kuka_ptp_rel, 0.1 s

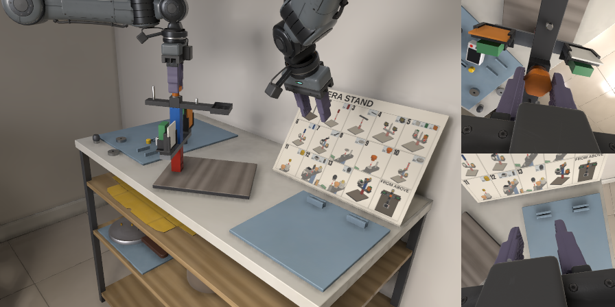R joints -11 65 -43 119 -2 -47 73, 350 -312 278, 53 0 -85, 0 -100 0, 43. L joints -19 14 -35 119 -7 -96 -7, 237 82 276, 0 0 -100, -77 -63 0, 34. Torso joints 761. Base. Camera -358 -756 511, 65 65 -39, 72 -69 4

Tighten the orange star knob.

L: PTP_REL {A1 -0.55, A2 -1.01, A3 1.60, A4 -0.06, A5 -4.28, A6 0.02, A7 -9.12}
L: GRIP(28.4)
